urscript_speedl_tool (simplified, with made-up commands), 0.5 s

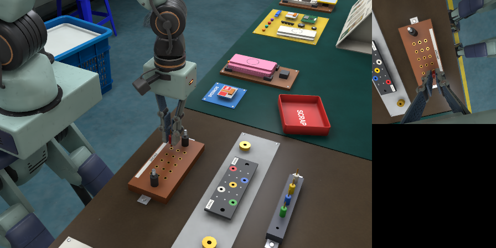R -31 552 695, 0 100 -1, -90 0 44, 10. Camera 613, 0 60 80, 100 0 0

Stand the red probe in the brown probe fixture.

speedl(in_tool([0.000, 0.000, 0.013, 0.00, 0.00, 0.00]), a=5)
rq_move(255)
